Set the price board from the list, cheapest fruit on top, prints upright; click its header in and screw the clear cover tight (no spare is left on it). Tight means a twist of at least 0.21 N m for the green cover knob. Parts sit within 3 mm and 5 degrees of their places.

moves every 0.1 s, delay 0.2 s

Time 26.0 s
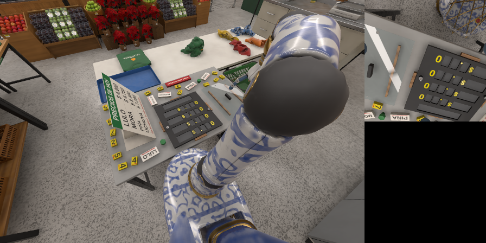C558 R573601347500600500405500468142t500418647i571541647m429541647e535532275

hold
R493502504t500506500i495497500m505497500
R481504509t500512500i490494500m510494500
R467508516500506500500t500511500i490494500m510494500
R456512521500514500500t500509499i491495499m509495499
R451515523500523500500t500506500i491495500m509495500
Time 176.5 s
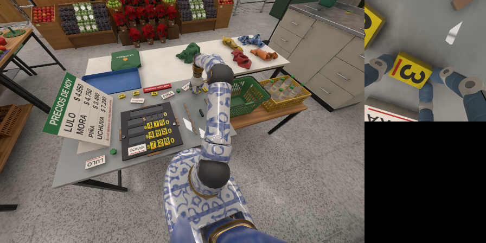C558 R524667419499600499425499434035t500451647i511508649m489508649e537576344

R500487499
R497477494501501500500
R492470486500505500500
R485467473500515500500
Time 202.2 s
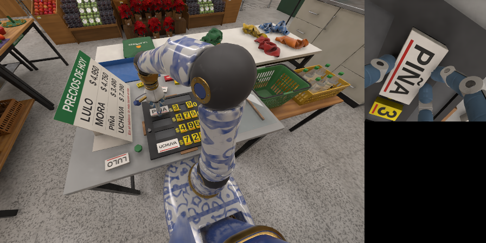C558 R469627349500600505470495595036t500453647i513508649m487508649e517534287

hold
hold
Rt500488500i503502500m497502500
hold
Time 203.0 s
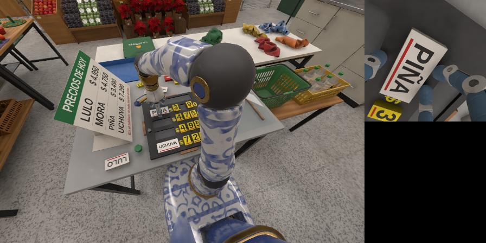C558 R469628349500600505469495595049t500440647i516510649m484510649e517534287

Ri503501500m497501500
Rt500503500i503501499m497501499
hold
Rt500501500
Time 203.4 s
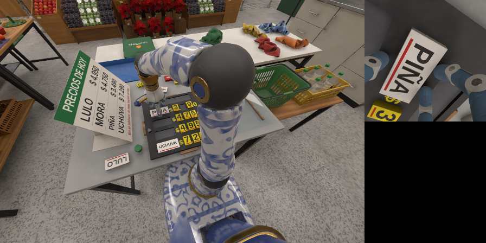C558 R468628349500600505469495595049t500444646i518511649m482511649e517534288

Ri500500499m501500499
Rm501499499
R500499500i499499499
R500494500
R501487501
R505480509500503500500
R510478520499508500500
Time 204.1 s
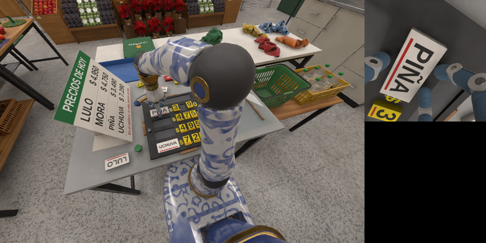C558 R469627349500600505469495595048t500445646i518511647m482510647e517534287

R516483533499518500500
R520490541499528500500
R521496543500535500500
R520498540500538500500
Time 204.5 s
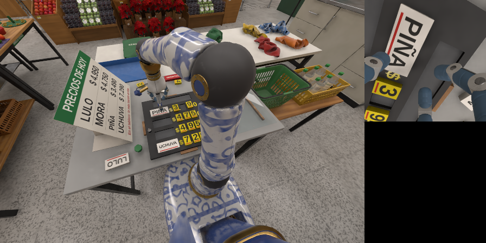C558 R472619357500600504482496598048t500445646i518510647m482510647e517535290

R519499538500539501500
R519500538501540501500
R519500537501540501500
R518500537501539501500
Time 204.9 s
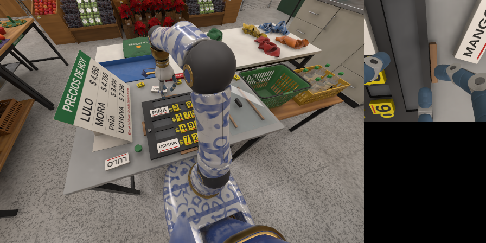C558 R481618375502600502535497594048t500445646i518510647m482510647e514539301

R519501538501538501500
R521503540500537501500
R522507543501534501500
R522512544501528500500
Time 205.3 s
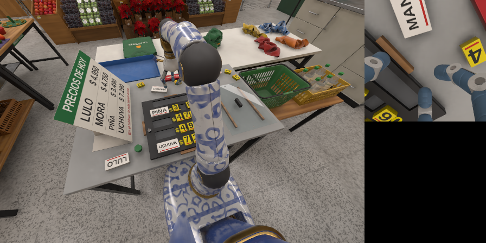C558 R488618391502600501581498559048t500445646i518510647m482510647e511546313

R516518534501517500500
R510521521501507500500
R504514509
R502505503
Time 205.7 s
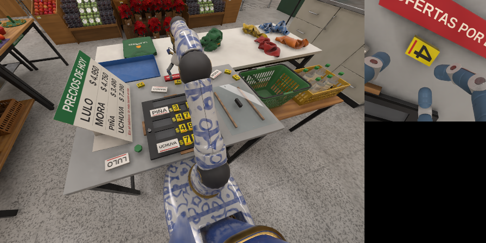C558 R497623408501600499598499522048t500445646i518510647m482510647e511558328

hold
hold
R499503500
R499506501500499500500
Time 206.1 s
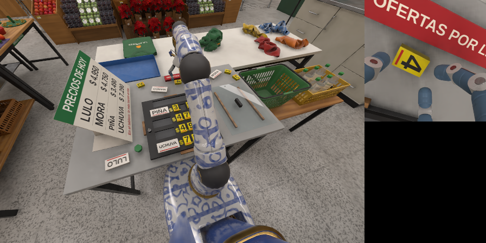C558 R498627410501600500598499521048t500445646i518510647m482510647e511560330

R499509501
R500510500
R500510500
R500508500
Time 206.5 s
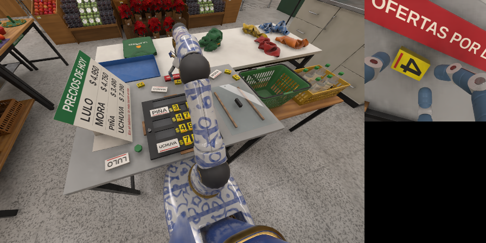C558 R498629411501600500598499521048t500445646i518510647m482510647e511560330

R500505500
hold
hold
hold
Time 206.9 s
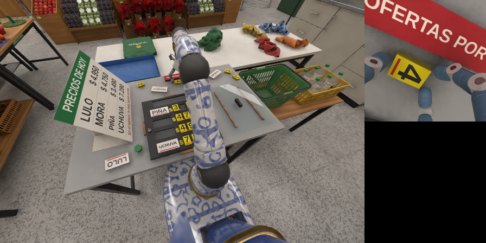C558 R498633411501600500598499521048t500445646i518510647m482510647e510561330

Rt500506500i497498500m503498500
hold
Ri497498500m503498500
Ri497498500m503499500
Rt500502500i497498500m503499500
Rt500503500i497498500m503499500
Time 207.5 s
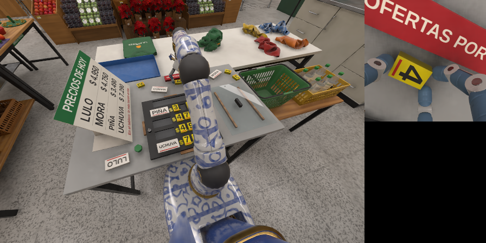C558 R498633411501600500598499521041t500450646i516509647m484509647e510561330

Ri497498500m503498500
Rt500504501i497498500m503498500
Ri497497500m503497500
Rt500505501i497496500m503497500
Rt500505499i497496499m503496499
hold
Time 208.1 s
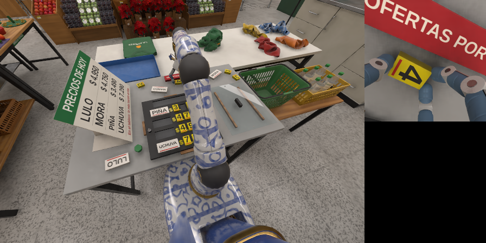C558 R497632411501600500598499521036t500451648i513508649m488508649e510560330

R500499500
R500494500
R499488499500499500500
R495481492500497500500
R490476482500493500500
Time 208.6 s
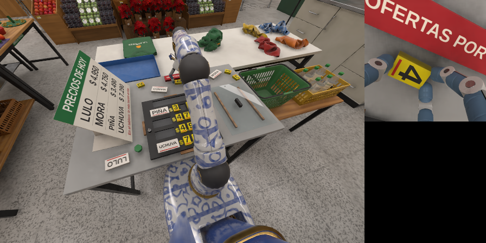C558 R497632411501600500598499521035t500451647i512508649m488507649e510560330

R483478470500482500500
R478484461500471500500
R476489459499464499500
R477490461499461499500
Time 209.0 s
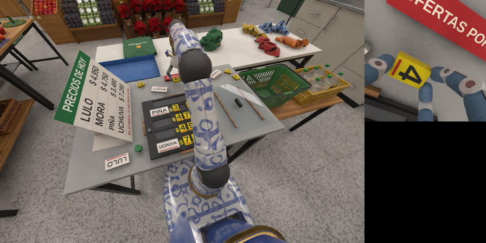C558 R493623404501600501594499534035t500451647i512508649m488507649e510554323

R478490462499461500500
R478491461499461500500
R477494461499462500500
R477497461499466499500
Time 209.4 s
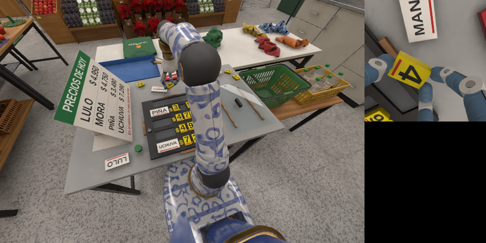C558 R484619387501600502562498578035t500451647i512508649m488507649e512544309

R480502465499477499500
R484505472499489500500
R491504485
R497501495
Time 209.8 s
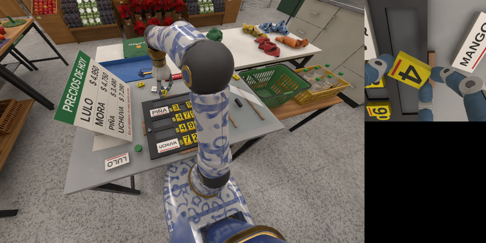C558 R475617370501600503520497598035t500451647i512508649m488507649e514538299

hold
hold
B500499500
B500493500
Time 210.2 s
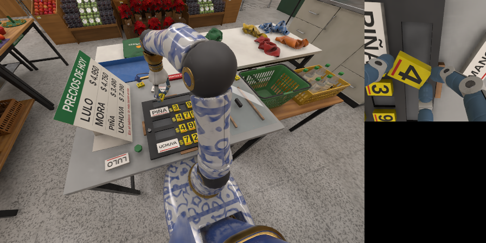C558 R473618366501600502517498599035t500451647i512508649m488507649e514537297

B500481500
B500468500
B499457500
B499451500
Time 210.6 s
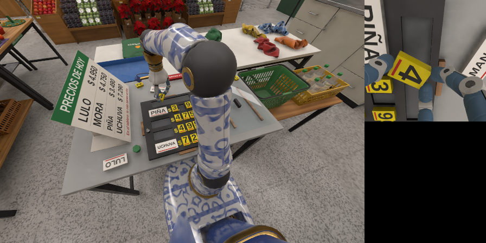C558 R473618366501600502517498599035t500451647i512508649m488507649e514537297

B499448500
B499450499
B499456499
B500467500
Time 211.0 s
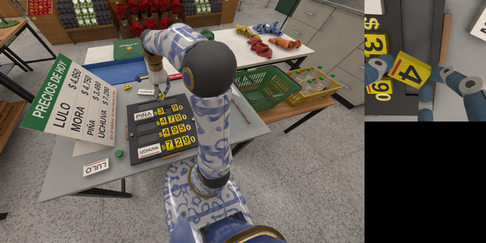C558 R473618366501600502517498599035t500451647i512508649m488507649e514538297

B500480500
hold
hold
hold
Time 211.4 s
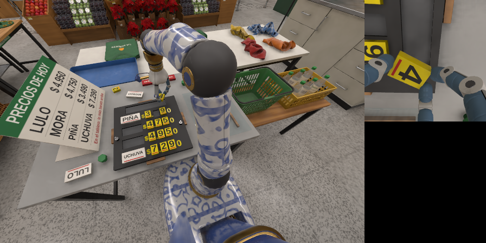C558 R473618366500600502517498599035t500451647i512508649m488507649e514538297

hold
hold
hold
R498492496500498500500
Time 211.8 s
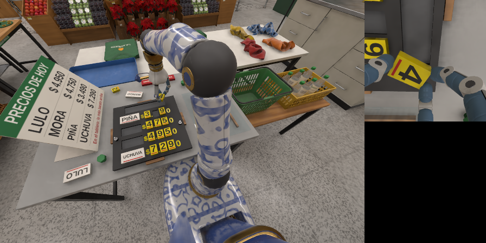C558 R473618366500600502517498599035t500451647i512508649m488507649e514538297

R495487490500495500500
R489493480500485500500
R485504472500475500500
R482510468499470499500
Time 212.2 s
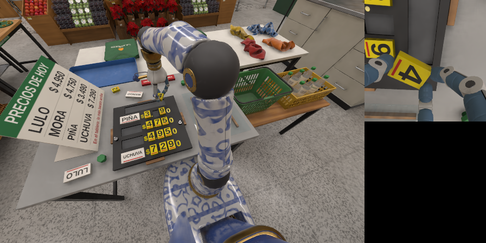C558 R471615363500600502511498599035t500451647i512508649m488507649e514537295

R483512469499471499500
R488517477499481500500
R493519487500492501500
R497513495
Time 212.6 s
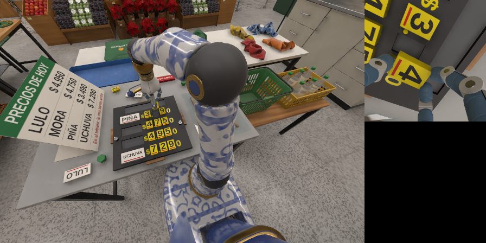C558 R464620350500600502471498596035t500451647i512508649m488507649e515535290

hold
hold
hold
hold
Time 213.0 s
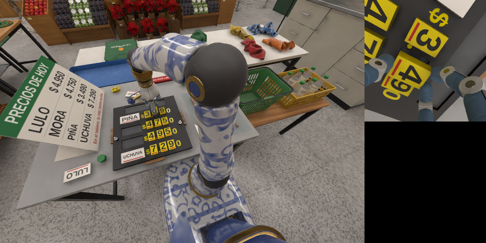C558 R463624348499600502468498595035t500451647i512508649m488507649e515535289

hold
R501502500
R501505499500500501500
R501507499
R500507500
R500507500
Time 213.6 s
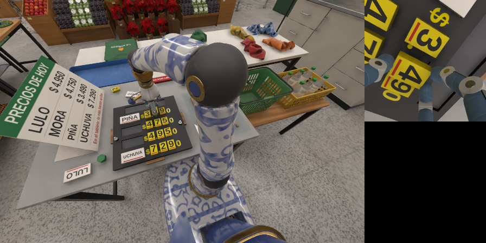C558 R463625348499600502468498595035t500451647i512508649m488507649e515535289

R500506500
hold
hold
Rt500501500
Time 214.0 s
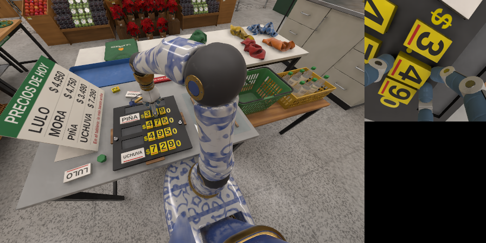C558 R463628348499600502468498595035t500451647i512508649m488507649e515535290

hold
Rt500491499i502501500m498501500
Rt500489499i504503500m496502500
Rt500489499i503503500
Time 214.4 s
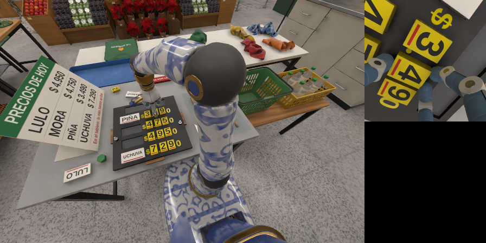C558 R463628348499600502468498595036t500450647i512507649m488507649e515535290

Rt500497500i502501500
Rt500500501i500499500m500500501
Rt500502501i499499500m501500500
Rt500503502
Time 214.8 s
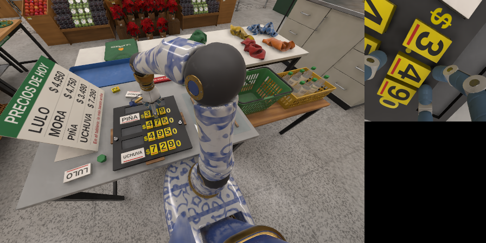C558 R463628348499600502468498595046t500442646i515510649m485509649e515535290

hold
Rt500501500i500500499m500500499
Rt500499498
Rt500499499
hold
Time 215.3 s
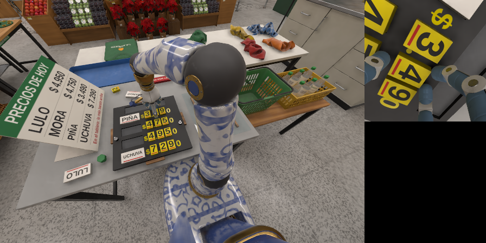C558 R463628348499600502468498595043t500445648i514509649m486509648e515535290

Ri501500500m499500500
R500499500
R500494500i502501499m498501499
R499488498
R492483488500499500500
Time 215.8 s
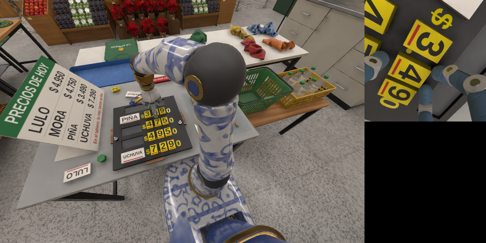C558 R463628348499600502468498595044t500444647i515509648m485509648e515535290

R483482476500497500500
R474485463500490500500
R468490455500483500500
R465494451499477499500
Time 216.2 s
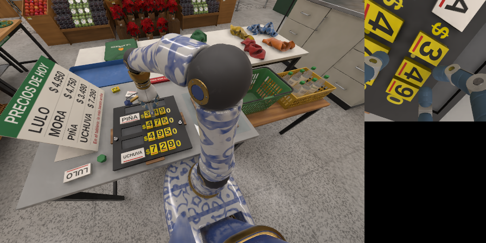C558 R460622343498600502466498594046t500444647i516510647m484509647e516534286

R465496451499474499500
R466497452499470500500
R466497454499466501500
R468497457500464500500
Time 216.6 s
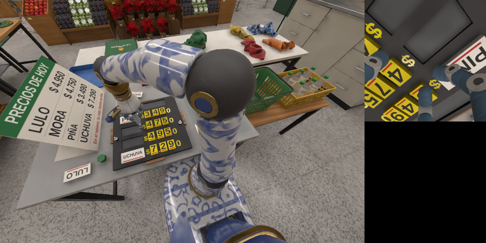C558 R446619323499600502439498579047t500444647i517510647m484510647e515534282

R469498459500462500500
R471498461499461500500
R473499463499460500500
R474500465500459500500
